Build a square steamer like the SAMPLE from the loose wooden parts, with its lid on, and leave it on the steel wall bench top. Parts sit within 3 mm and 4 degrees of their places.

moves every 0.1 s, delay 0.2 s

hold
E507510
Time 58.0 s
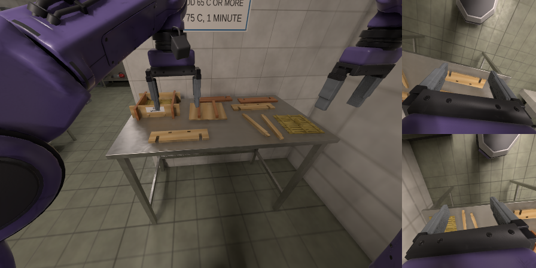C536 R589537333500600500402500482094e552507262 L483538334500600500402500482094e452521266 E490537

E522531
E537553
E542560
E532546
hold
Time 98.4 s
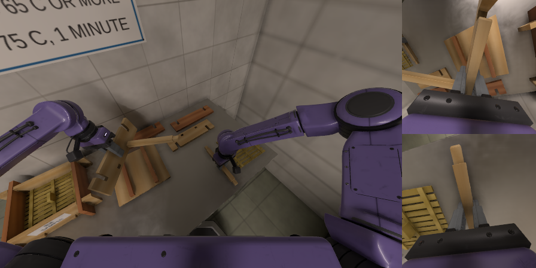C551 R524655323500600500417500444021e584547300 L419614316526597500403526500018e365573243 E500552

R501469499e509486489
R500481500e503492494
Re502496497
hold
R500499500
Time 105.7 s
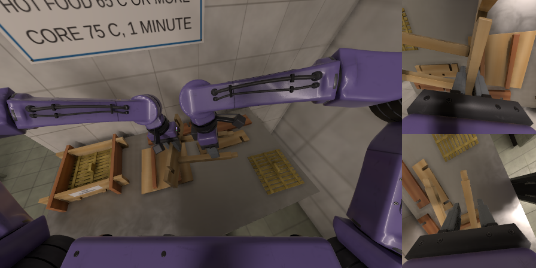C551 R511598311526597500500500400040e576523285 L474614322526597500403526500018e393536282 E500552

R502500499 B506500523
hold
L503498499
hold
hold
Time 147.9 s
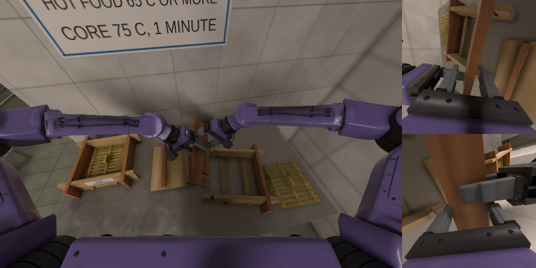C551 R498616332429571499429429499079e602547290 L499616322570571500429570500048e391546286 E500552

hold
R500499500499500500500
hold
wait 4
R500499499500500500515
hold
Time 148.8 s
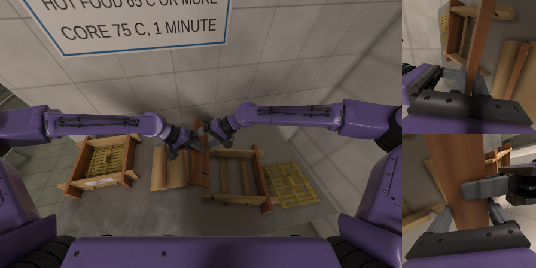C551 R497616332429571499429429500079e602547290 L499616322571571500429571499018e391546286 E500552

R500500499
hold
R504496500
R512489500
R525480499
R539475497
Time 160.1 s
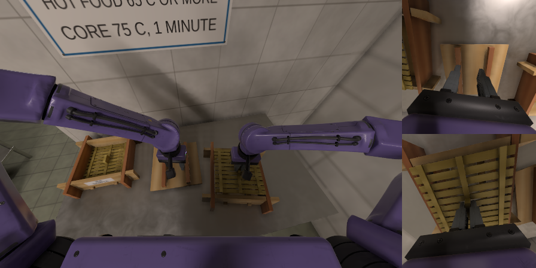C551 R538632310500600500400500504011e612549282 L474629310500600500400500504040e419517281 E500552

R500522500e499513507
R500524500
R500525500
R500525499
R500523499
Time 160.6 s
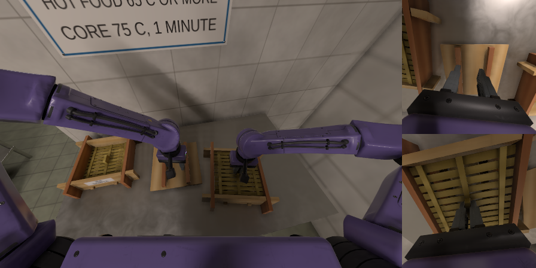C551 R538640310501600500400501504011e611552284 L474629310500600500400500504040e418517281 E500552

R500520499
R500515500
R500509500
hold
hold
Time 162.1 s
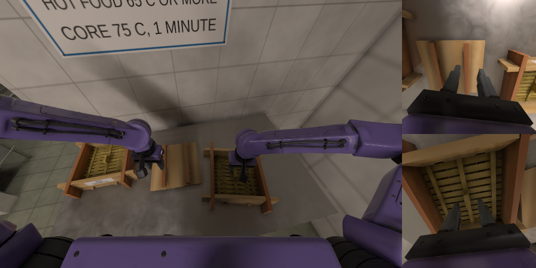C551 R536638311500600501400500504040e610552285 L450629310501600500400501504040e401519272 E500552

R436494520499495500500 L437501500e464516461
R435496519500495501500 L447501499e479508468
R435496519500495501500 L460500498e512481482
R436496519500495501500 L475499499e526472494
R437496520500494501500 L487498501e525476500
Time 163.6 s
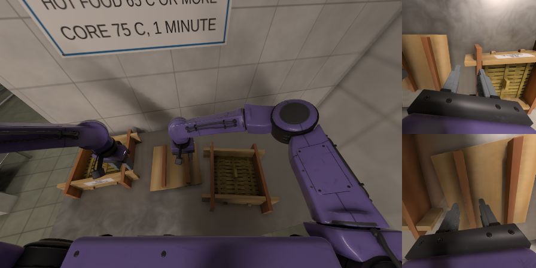C551 R480645328500600499401500485045e555560308 L421629309500600500400500504040e391518254 E500552

hold
hold
hold
R502508501
R503516502
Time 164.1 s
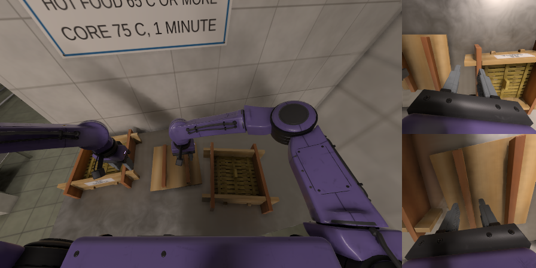C551 R480646328500600500401500485045e555561308 L421629310500600500400500504040e391518254 E500552

R503522502
R501523502
R501516501
R500509500
hold
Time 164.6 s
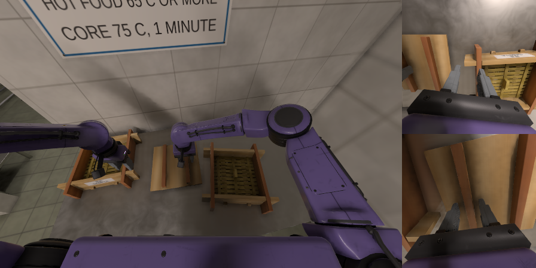C551 R481653329500600500401500485045e555564308 L421629309500600500400500504040e391518254 E500552

R500501500501500501460
R500500500500500501460
R500500500500500501469
R500500500500500500500
R500498500
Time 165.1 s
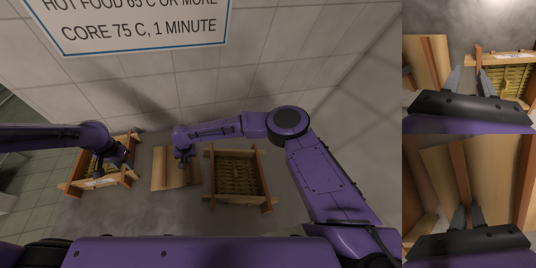C551 R481655329500600500401500485018e555565308 L421629310500600500400500504040e391518254 E500552

R500491500e503498500
R500482500
R500469500
R500460500
R500460499e508480497
R500466499
R500479500
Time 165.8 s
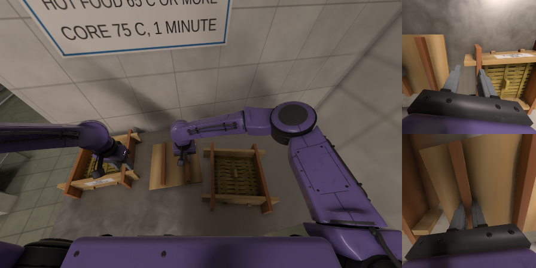C551 R481647329500600500401500485018e556560308 L421629309500600500400500504040e391518254 E500552

hold
R500496500
hold
hold
R500490499500496501500
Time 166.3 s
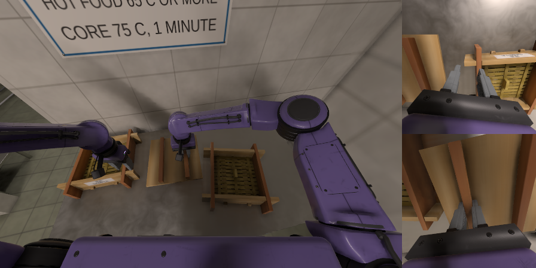C551 R481638329500600500401500485018e557556307 L421629309500600500400500504040e391518254 E500552

R500481499500491501500
R500468500500485501500
R501460500500480501500e508488497
R504458500500477501500e512489497
R510462499500476501500e515492498
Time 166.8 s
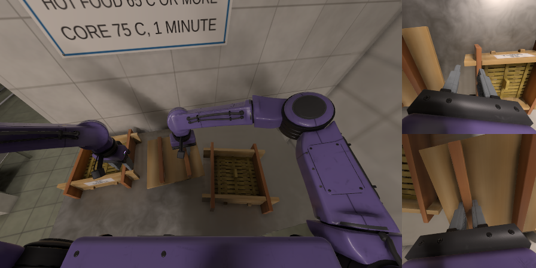C551 R481632328500600500403500474018e558554307 L421629309500600500400500504040e391518254 E500552

R520471498500476500500e524495498
R529482497500476500500
R538492497500476500500
R544499496500476501500
R548502495500475500500e547511493
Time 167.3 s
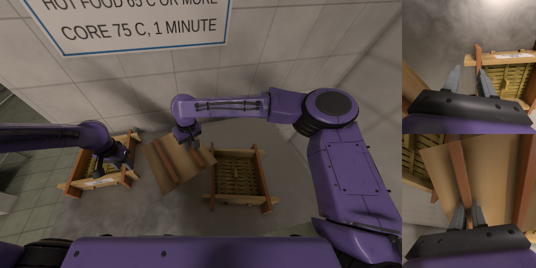C551 R488619328500600500418500443018e566551306 L421629310500600500400500504040e391518254 E500552

R549503495500475500500e549513490
R549504495500475500500e547515488
R549504495499476500500e546514485
R549505495499476500500e545514482
R550504495499476500500e544514479
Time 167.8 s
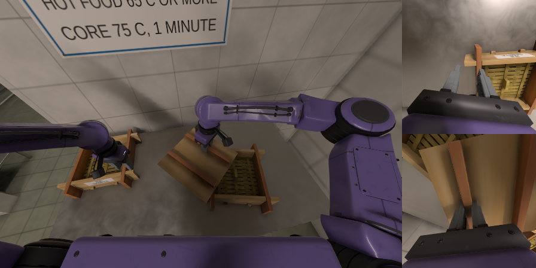C551 R507620326499600501444501417018e585554302 L421629309500600500400500504040e391518254 E500552

R550505495500476500500e542516477
R549504495500476500500e541514474
R549504494500476500500e539516472
R547506495499477500500
R536513496499482500500
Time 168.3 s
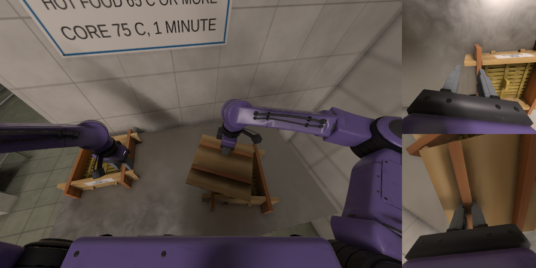C551 R527622325499600501476501403018e603560294 L421629309500600500400500504040e391518254 E500552

R523520497499489500500
R511518498
R504510498499498499500
hold
hold
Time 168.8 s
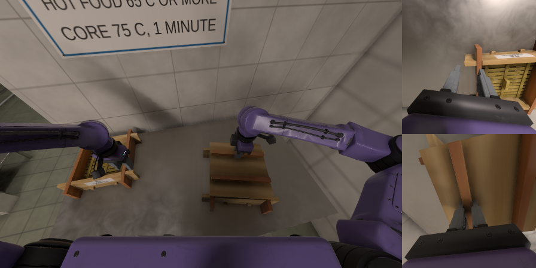C551 R538628324499600501496501400018e613566285 L421629309500600500400500504040e391518254 E500552

hold
hold
R501504501498500500500
R502510501
R502514501
R501516500
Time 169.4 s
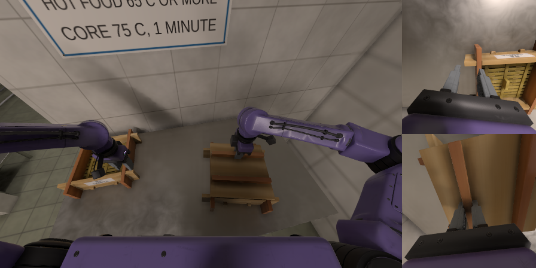C551 R538629323499600500496500400018e613567285 L421629309500600500400500504040e391518254 E500552

R501515499499500500500
R500513499
R500508499
hold
hold
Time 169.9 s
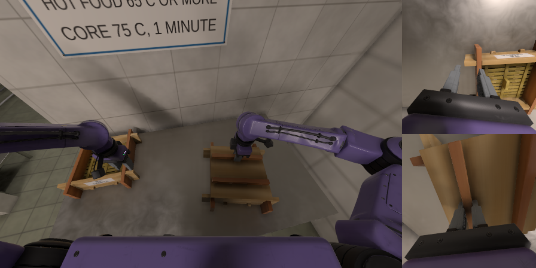C551 R539635324500600499496499400018e613569286 L421629309500600500400500504040e391518254 E500552

R500500499
hold
hold
R500501499499500500522
hold
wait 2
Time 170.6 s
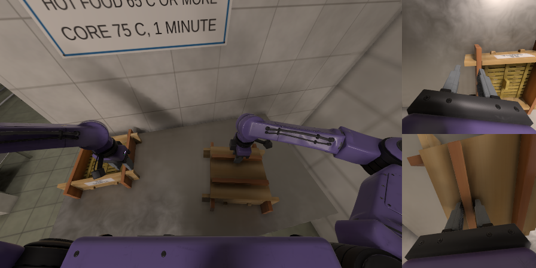C551 R539636324500600499496499400040e613569286 L421629310500600500400500504040e391518254 E500552

R500494500e500502500
R500482500
R504467495
R510453487
R517446477
R523444469e522479467
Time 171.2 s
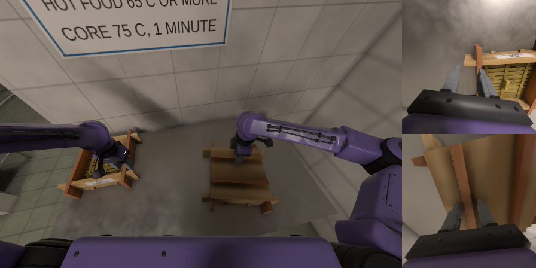C551 R539632323500600499496499400040e614569285 L421629309500600500400500504040e391518254 E500552

R524450467e521485466
R521459471e517489470
R515471479e512492478
R508484488e506495488
Re502499496
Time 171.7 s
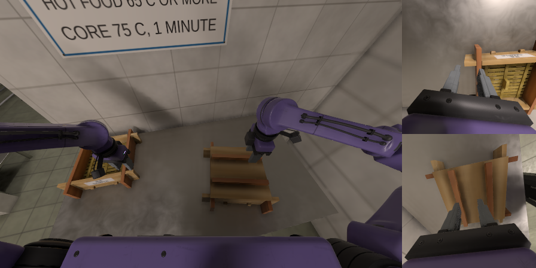C551 R547611313499600500496500400040e622560274 L421629310500600500400500504040e391518254 E500552

hold
hold
hold
hold
hold
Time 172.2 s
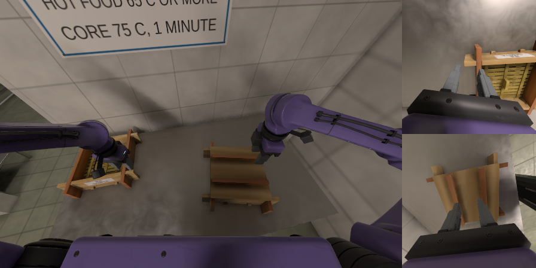C551 R549607310500600499496499400040e623559271 L421629310500600500400500504040e391518254 E500552

hold
hold
hold
hold
hold
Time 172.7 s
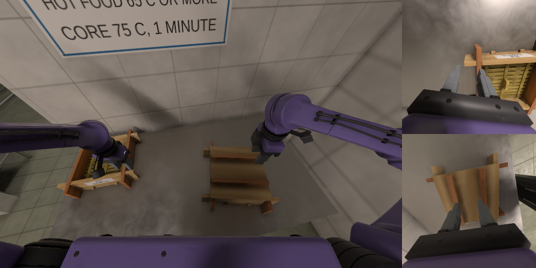C551 R549607310500600499496499400040e623559271 L421629310500600500400500504040e391518254 E500552

hold
hold
hold
hold
hold
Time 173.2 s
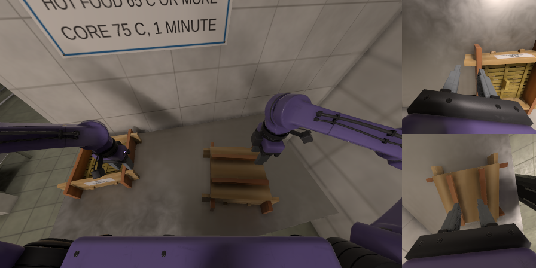C551 R549607310500600499496499400040e623559271 L421629310500600500400500504040e391518254 E500552

done
